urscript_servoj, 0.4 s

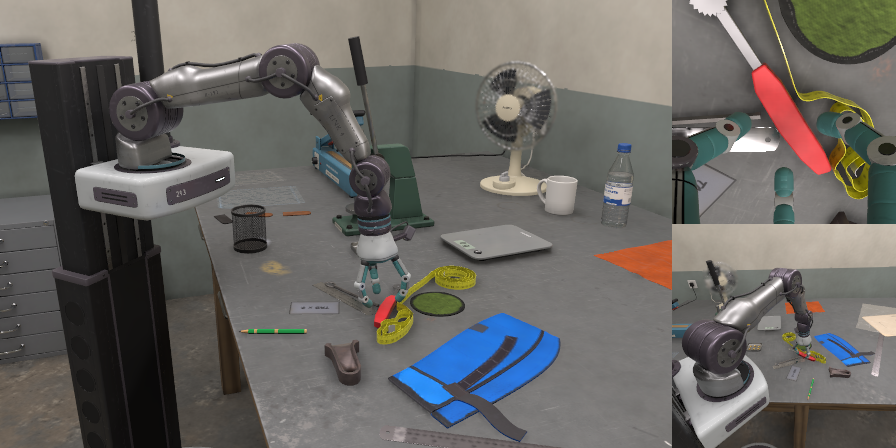R joints -13 69 81 24 64, 501 102 895, 10 2 -100, 63 -78 4, 52, tips 0 -33 124, 28 16 123, -28 16 123. Torso joints 773. Camera 911 -846 1386, -44 84 -32, 88 47 -1
servoj([-0.2246, 1.2017, 1.4144, 0.4242, 1.1167])
rq_move(144)
set_thumb([0.000, -0.033, 0.124])
set_index([0.028, 0.016, 0.123])
set_middle([-0.028, 0.016, 0.123])
set_torso([0.773])

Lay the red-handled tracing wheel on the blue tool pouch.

servoj([-0.2250, 1.2295, 1.3981, 0.4119, 1.1172])
set_index([0.029, 0.016, 0.123])
set_middle([-0.029, 0.016, 0.123])
